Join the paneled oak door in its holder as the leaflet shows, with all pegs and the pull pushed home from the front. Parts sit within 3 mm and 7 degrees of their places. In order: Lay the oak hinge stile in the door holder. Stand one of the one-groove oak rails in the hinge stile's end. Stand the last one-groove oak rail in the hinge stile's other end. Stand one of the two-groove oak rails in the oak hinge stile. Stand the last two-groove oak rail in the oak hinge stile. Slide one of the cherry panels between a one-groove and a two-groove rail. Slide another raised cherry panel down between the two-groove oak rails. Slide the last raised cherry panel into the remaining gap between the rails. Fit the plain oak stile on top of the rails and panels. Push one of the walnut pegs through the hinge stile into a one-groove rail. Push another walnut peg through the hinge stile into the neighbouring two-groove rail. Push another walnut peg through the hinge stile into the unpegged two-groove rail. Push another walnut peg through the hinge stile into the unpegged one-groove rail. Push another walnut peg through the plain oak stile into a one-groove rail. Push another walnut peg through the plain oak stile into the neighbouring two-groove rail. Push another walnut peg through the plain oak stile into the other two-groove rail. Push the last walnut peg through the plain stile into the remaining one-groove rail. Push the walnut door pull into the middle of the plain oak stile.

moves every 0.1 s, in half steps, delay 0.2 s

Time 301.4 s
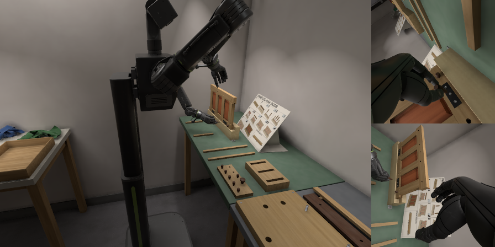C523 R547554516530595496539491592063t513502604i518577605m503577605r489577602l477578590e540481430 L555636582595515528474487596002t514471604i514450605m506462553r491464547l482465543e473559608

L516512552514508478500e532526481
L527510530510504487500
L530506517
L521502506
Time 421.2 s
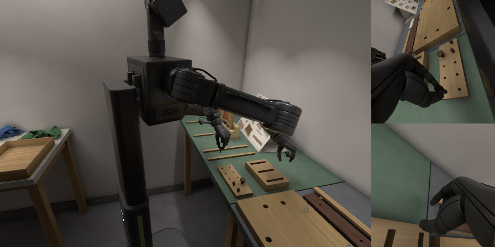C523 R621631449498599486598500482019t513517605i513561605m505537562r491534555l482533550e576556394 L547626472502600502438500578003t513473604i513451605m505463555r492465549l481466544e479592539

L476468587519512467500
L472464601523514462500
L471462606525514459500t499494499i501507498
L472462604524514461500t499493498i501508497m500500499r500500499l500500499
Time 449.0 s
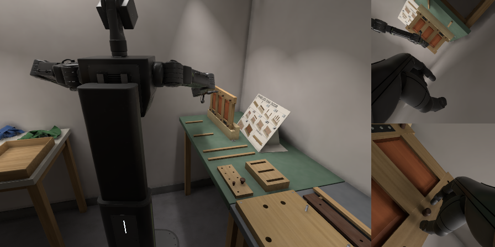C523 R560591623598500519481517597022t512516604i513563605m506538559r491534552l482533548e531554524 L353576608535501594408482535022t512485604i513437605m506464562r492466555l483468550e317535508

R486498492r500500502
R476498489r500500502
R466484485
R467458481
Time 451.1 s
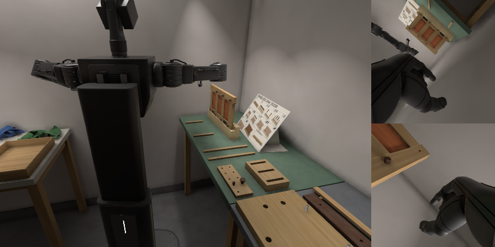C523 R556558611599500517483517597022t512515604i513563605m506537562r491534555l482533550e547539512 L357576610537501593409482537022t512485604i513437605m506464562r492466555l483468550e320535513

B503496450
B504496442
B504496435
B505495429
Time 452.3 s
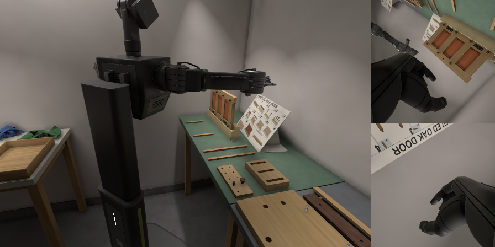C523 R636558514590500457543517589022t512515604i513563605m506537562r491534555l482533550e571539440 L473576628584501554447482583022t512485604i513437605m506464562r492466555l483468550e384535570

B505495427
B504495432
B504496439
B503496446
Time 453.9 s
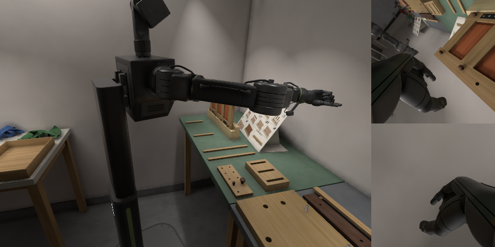C523 R650558435567500425573517566022t512515604i513563605m506537562r491534555l482533550e562539391 L543576603598501518483482597022t512485604i513437605m506464562r492466555l483468550e439535583

R444540495514494521500t500502500i500498500
R422558494520492530500t500505499i500496499
R410568493525492536500t500501500i500499500
R406572492527490537500t500502500i500497500
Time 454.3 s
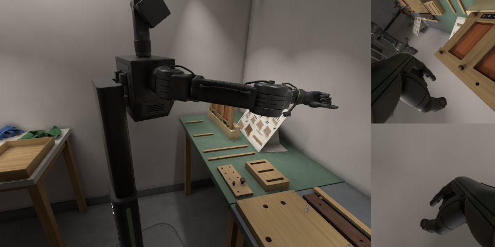C523 R645563435568509427570519568017t513519604i513559605m506537562r491534555l482533550e560540386 L543576603598501518483482597022t512485604i513437605m506464562r492466555l483468550e439535583

R403574493529490539500t501505499i501493499m500500499r500500499l500500499
R400578493529490541500t500500501i500500501m500500501r500500501l501500500
R400576493527490540500i500502500
R403576493527490540500r500500501
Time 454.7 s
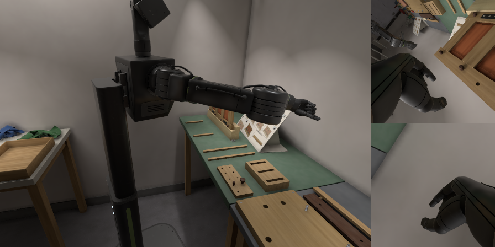C523 R630575434568533435562522576010t513523604i513554605m506537561r491534555l482533550e555541377 L543576603598501518483482597022t512485604i513437605m506464562r492466555l483468550e440535583

R403576493527490540500t500499500
R402578492529490541500e466496452
R402578492529490541500
R404576491527490540500
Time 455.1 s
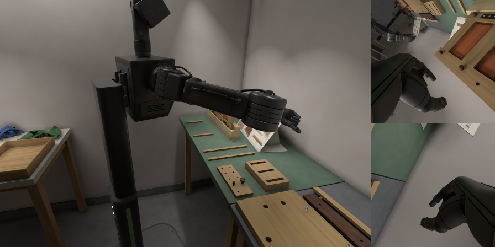C523 R614589434562557445552523582014t513521605i513558605m506537563r492534556l483533550e550542368 L543576603598501518483482597022t512485604i513437605m506464562r492466555l483468550e440535583

R407576491527490540500
R409574492526490539500
R406576492527490540500
R404578491529488541500
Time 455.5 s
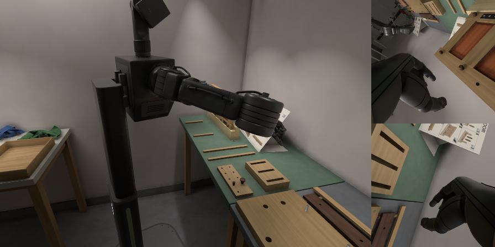C523 R598602433550576459542520589014t513521605i513558605m506537563r492534556l483533550e544542361 L543576603598501518483482597022t512485604i513437605m506464562r492466555l483468550e440535583

R404580491530488540500
R407580491529490539500
R406580492529490539500
R403582493529488541500
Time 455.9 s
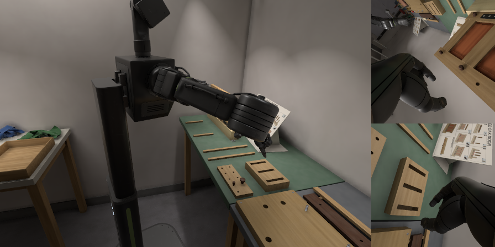C523 R583615432533591475532515594014t513521605i513558605m506537563r492534556l483533550e539541356 L543576603598501518483482597022t512485604i513437605m506464562r492466555l483468550e440535583

R406582492527488540500
R412580492527490537500
R428578494522492531500
R445574494518494523500
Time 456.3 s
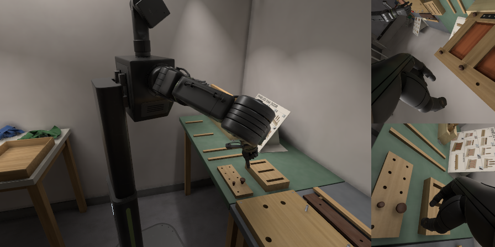C523 R567629432513599490523506597014t513521605i513558605m506537563r492534556l483533550e536543355 L543576603598501518483482597022t512485604i513437605m506464562r492466555l483468550e440535583

R468562496
R484546498
R491526498500500503500
hold
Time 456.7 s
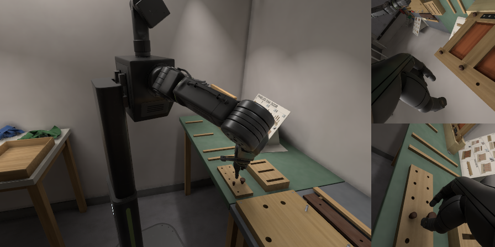C523 R558641431501600500520500598014t513521605i513558605m506537563r492534556l483533550e538547357 L543576603598501518483482597022t512485604i513437605m506464562r492466555l483468550e440535583

hold
hold
hold
hold
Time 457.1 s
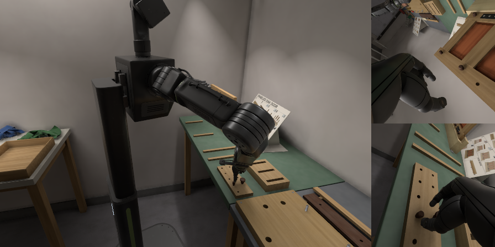C523 R558643431500600500520500598014t513521605i513558605m506537563r492534556l483533550e538548357 L543576603598501518483482597022t512485604i513437605m506464562r492466555l483468550e440535583

R500506500
R499512502
R499526502503500500500
R498534503
R499534502
R499528502
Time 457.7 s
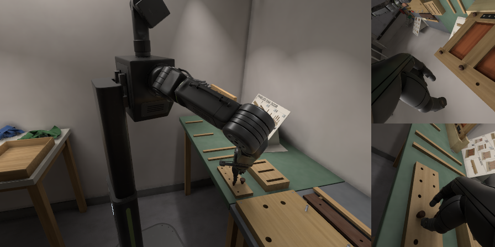C523 R558646432500600500520500598014t513521605i513558605m506537563r492534556l483533550e539550359 L543576603598501518483482597022t512485604i513437605m506464562r492466555l483468550e440535583

hold
R498508499
hold
Rt500504500i500499500
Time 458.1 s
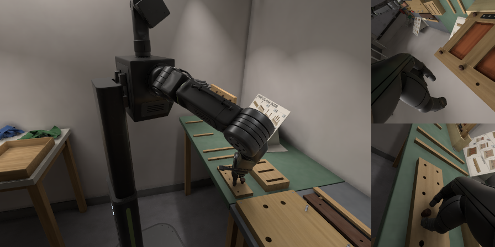C523 R558650432500600501520499598014t513521605i513558605m506537563r492534556l483533550e540552360 L543576603598501518483482597022t512485604i513437605m506464562r492466555l483468550e440535583

Rt500506500i500497500
hold
Rt500505500i500497500
Rt500505500i500497500
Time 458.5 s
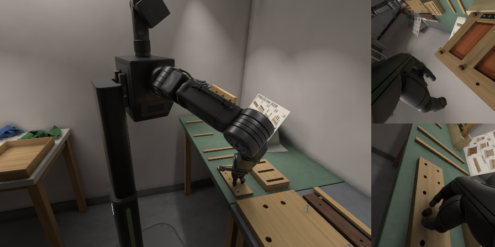C523 R558650432500600501520499598008t513525605i513556605m506537563r492534556l483533550e540552360 L543576603598501518483482597022t512485604i513437605m506464562r492466555l483468550e440535583

Rt500505500i500497500
Rt500505500i500496500
Rt500500499
Rt500502499i500499500
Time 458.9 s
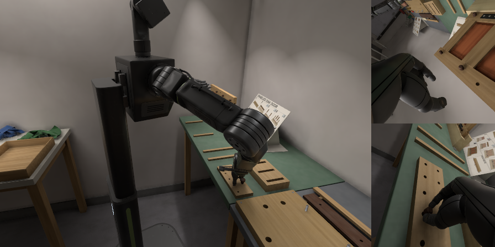C523 R558650432500600501520499598003t513529605i513553605m506537563r492534556l483533550e540552360 L543576603598501518483482597022t512485604i513437605m506464562r492466555l483468550e440535583

Rt501507498i501496499m500500499r500500499l500500499
Rt501512496i501492497m500500497r500500497l500500498
Rt501513496i501489496
Rm500500497l500500498
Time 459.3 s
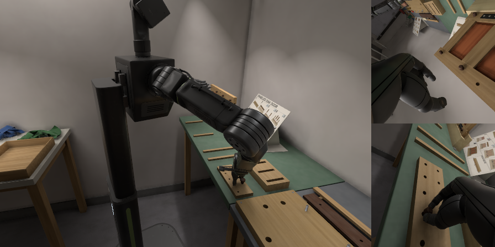C523 R558650432500600501520499598002t513530604i513552605m506537562r492534555l482533550e540552360 L543576603598501518483482597022t512485604i513437605m506464562r492466555l483468550e440535583

Ri502490497m500500497r500500498l501500498
Rr500500498
Rm500500497r500500498l501500498
hold
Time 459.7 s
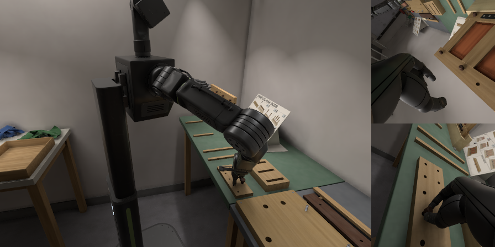C523 R558650432500600501520499598001t512531604i513552605m506537558r492534552l483533547e540552360 L543576603598501518483482597022t512485604i513437605m506464562r492466555l483468550e440535583

Rm500500497r500500498l500500498
hold
R497496500
R498492499t502512496m500500498r500501498l500501499
R498486499
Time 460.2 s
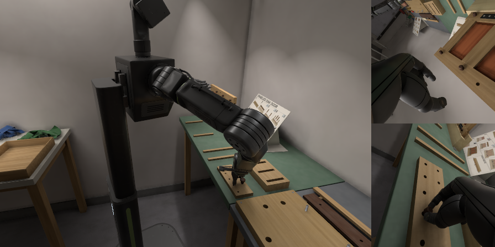C523 R558650432500600501520499598001t512531604i514552605m506537555r492534550l482533545e540552360 L543576603598501518483482597022t512485604i513437605m506464562r492466555l483468550e440535583

R497478498
R496474499
R496470499i501489496r500501499l500501499
R497466500
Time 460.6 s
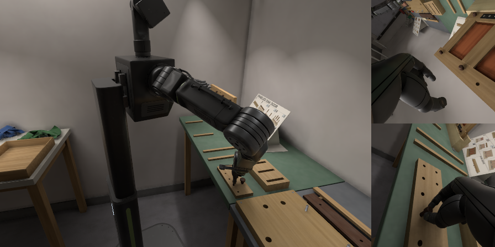C523 R558647432500600501520499598001t513531604i514552605m506537553r492535548l482534544e539550359 L543576603598501518483482597022t512485604i513437605m506464562r492466555l483468550e440535583

R498460499
R498444499
R497424500500500500500
R497414500
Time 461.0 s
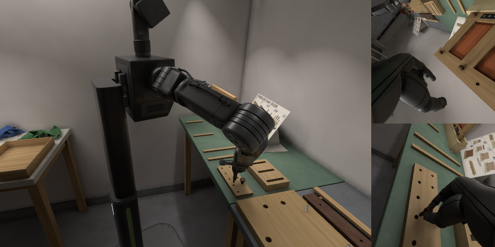C523 R558641432500600501520499598001t513531604i513552605m506537553r492535547l482535543e538547357 L543576603598501518483482597022t512485604i513437605m506464562r492466555l483468550e440535583

R496422499
R496444499
hold
R498486499
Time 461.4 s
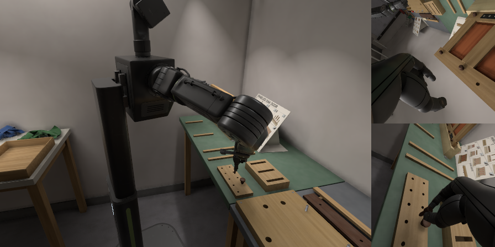C523 R558628432500600501520499598001t513531604i513552605m506537553r492535547l482535543e534541352 L543576603598501518483482597022t512485604i513437605m506464562r492466555l483468550e440535583

hold
R498498499
hold
hold
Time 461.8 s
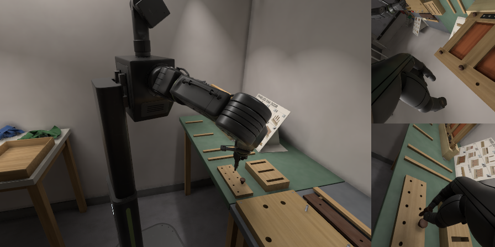C523 R558627432500600501520499598001t513531604i513552605m506537553r492535547l482535543e533540352 L543576603598501518483482597022t512485604i513437605m506464562r492466555l483468550e440535583

hold
B501500505
B502500513
B503500523
B504500532
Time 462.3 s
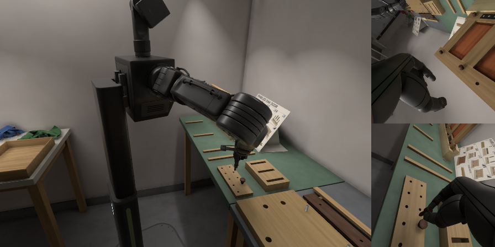C523 R558627434500600501518499598001t513531604i513552605m506537553r492535547l482535543e535540353 L541576604598501519481482597022t512485604i513437605m506464562r492466555l483468550e438535583

B506500541
B507501550
B508501558
B509501565
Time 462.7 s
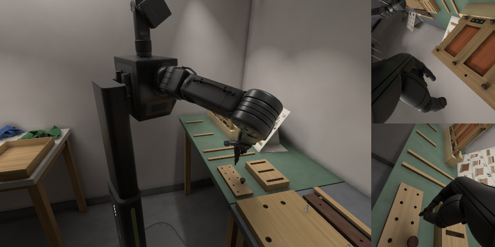C523 R562627448500600501507499600001t513531604i513552605m506537553r492535547l482535543e548540365 L525576615595501530470482594022t512485604i513437605m506464562r492466555l483468550e425535582

Rt500511496r499501499 B510500570
B510501575
B511501579
B511501582
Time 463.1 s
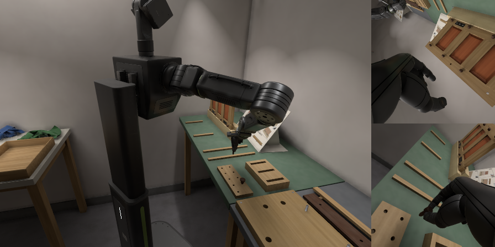C523 R563627473500600501486499599001t513531604i513552605m506537553r491536547l482535543e566540390 L494576630587501549452482586022t512485604i513437605m506464562r492466555l483468550e402535577

B511501584
B512501584
B512501583
B511501581
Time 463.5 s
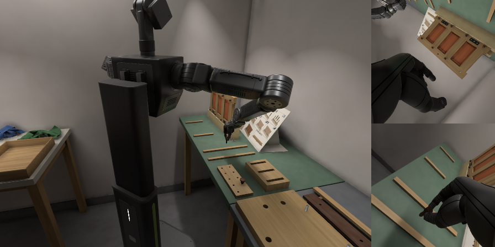C523 R558627504500600501463499593001t512531604i513552605m506537553r491536547l482535543e581540423 L453576639573501569433482572022t512485604i513437605m506464562r492466555l483468550e377535565

B510501578
B510500574
B510500569
B509501563
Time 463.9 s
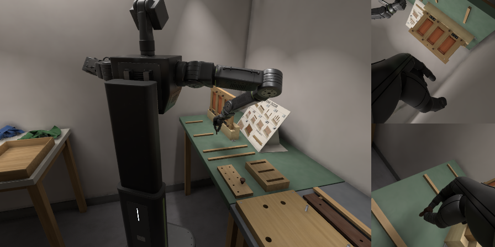C523 R545627533500600500441499580001t512531604i513552605m506537553r491536547l482535543e588540457 L409576637553501585417482552022t512485604i513437605m506464562r492466555l483468550e356535549

B508501556
B506500547
B505500539
B504500530
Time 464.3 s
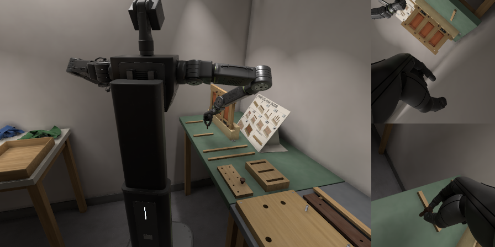C523 R535627548500600500430499571001t512531604i513552605m506537553r491536547l482535543e588540482 L385576631540501591410482540022t512485604i513437605m506464562r492466555l483468550e344535534

B503500520
B502500510
hold
hold
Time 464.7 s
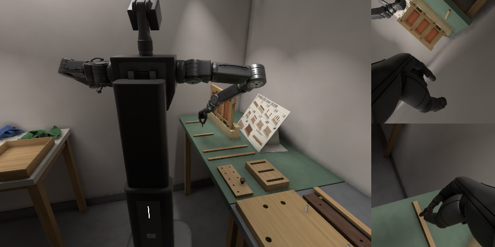C523 R530627554500600500425499566001t512531604i513552605m506537553r491536547l482535543e587540492 L375576627534501594408482534022t512485604i513437605m506464562r492466555l483468550e340535528

hold
hold
hold
hold
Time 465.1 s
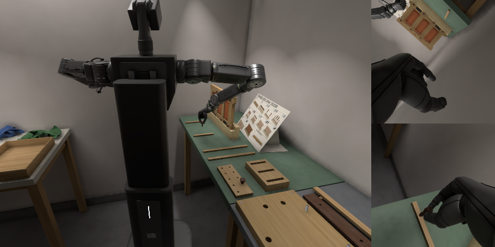C523 R530627554499600500425499566001t512531604i513552605m506537553r491536547l482535543e587540492 L375576628534501594408482534022t512485604i513437605m506464562r492466555l483468550e340535528

R500496513505500494500
R503494530510500487500
R504490555516498475500
R507486575522498467500
R506484589527498460500
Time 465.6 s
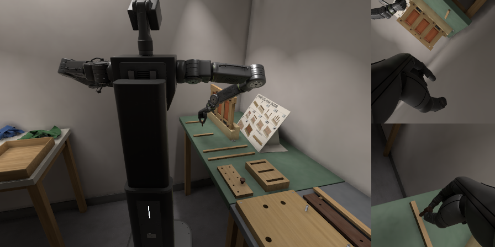C523 R530626557504600503425500566001t512531604i513552605m506537553r491536547l482535543e586541494 L375576628534501594408482534022t512485604i513437605m506464562r492466555l483468550e340535528

R508482596530498460500
R507480598531498458500
R507480598531498458500
R507482598531498455500
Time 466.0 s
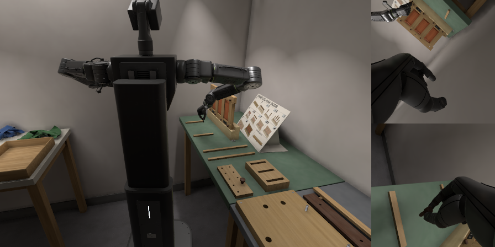C523 R532624572524596517425507566001t512531604i513552605m506537553r491536547l482535543e584545503 L375576628534501594408482534022t512485604i513437605m506464562r492466555l483468550e340535528

R507484598531498455500
R507484598531498455500
R507484598531498458500e465526567
R508484596531498458500
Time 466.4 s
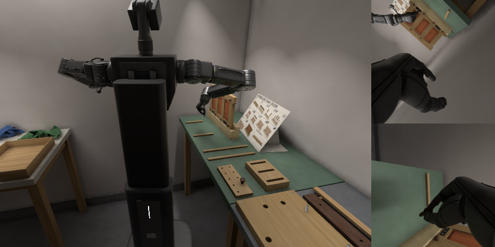C523 R534621589545583533427514566001t512531604i513551605m506537553r491536547l482535543e580551513 L375576628534501594408482534022t512485604i513437605m506464562r492466555l483468550e340535528

R508482596529498457500
R507476595527504457500
R507464595527510457500
R505452594526518462500
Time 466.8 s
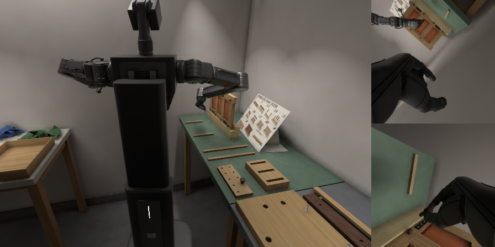C523 R536618605562564545430520569001t512531604i513551605m506537553r491536547l482535543e574555524 L375576628534501594408482534022t512485604i513437605m506464562r492466555l483468550e340535528

R505444591526524462500
R503438590525526463500
R505436591523528462500e423504577
R505436591523528462500e414498578
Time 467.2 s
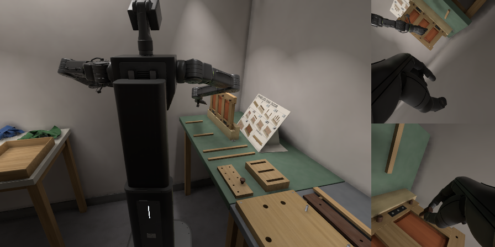C523 R537610621579542546442523578001t512531604i513551605m506537553r491536547l482535543e564558535 L375576628534501594408482534022t512485604i513437605m506464562r492466555l483468550e340535528

R505436591522530464500e404500576
R505436591523528465500e397498571
R508438586522528467500e389502565
R518452573519522472500
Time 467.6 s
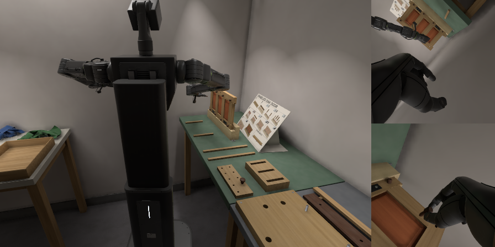C523 R539599637591519535461522589001t512531604i513551605m506537553r491536547l482535543e550558547 L375576628534501594408482534022t512485604i513437605m506464562r492466555l483468550e340535528

R531466555514516478500
R538484536
R538496519505504494500
R528502506
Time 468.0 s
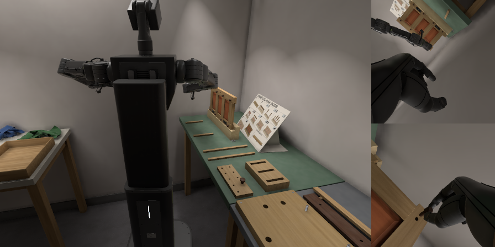C523 R542591649597502525475518595001t512531604i513551605m506537553r491536547l482535543e537558553 L375576628534501594408482534022t512485604i513437605m506464562r492466555l483468550e340535528

hold
hold
hold
hold
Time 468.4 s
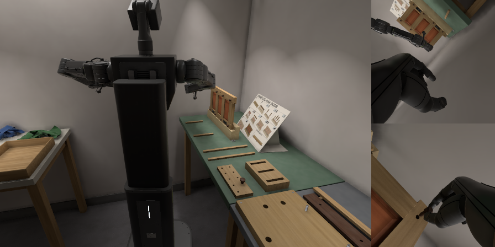C523 R546591650597500524477517596001t512531604i513551605m506537553r491536547l482535543e536558554 L375576628534501594408482534022t512485604i513437605m506464562r492466555l483468550e340535528

R505498496500496500500
R509498494499494502500
R512496494499490502500
R510496493499490502500
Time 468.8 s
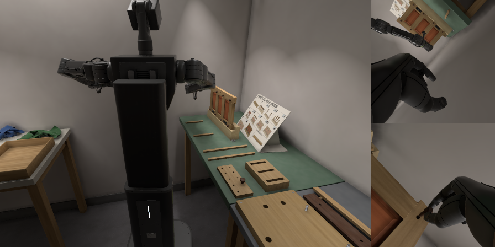C523 R546591650597500525475517595001t512531604i513551605m506537553r491536547l482535543e538558553 L375576628534501594408482534022t512485604i513437605m506464562r492466555l483468550e340535528

R512496494500490500500
R511498496500492500500
R512498497
R512498497
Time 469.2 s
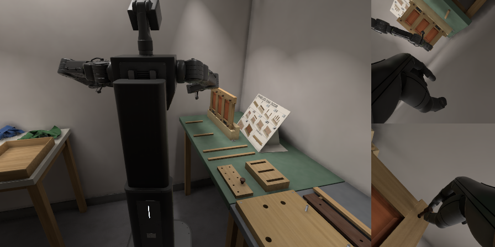C523 R547591650595501530470517594001t512531604i513551605m506537553r491536547l482535543e542557551 L375576628534501594408482534022t512485604i513437605m506464562r492466555l483468550e340535528

R510498497
hold
hold
hold
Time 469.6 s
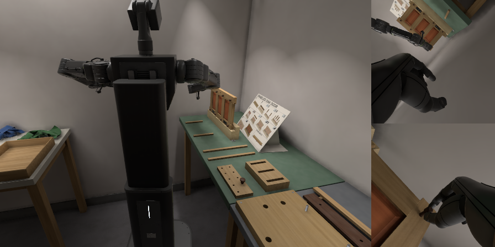C523 R549591650595501531469517594001t512531604i513551605m506537553r491536547l482535543e543557551 L375576628534501594408482534022t512485604i513437605m506464562r492466555l483468550e340535528

hold
R507500498
R513500500500498500500
R516500499
R517498500500496500500t502510497i502489496m500501500
R517498500
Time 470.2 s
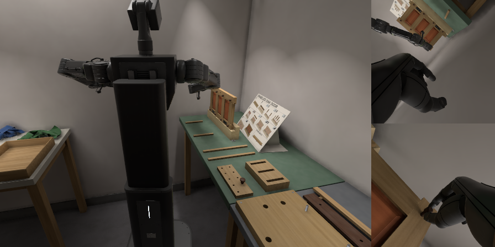C523 R550591651595501532469518593001t512531604i513551605m506537553r491536547l482535543e544557551 L375576628534501594408482534022t512485604i513437605m506464562r492466555l483468550e340535528

R517498500500496500500
R516498499
R516498499
R511498498502498501500
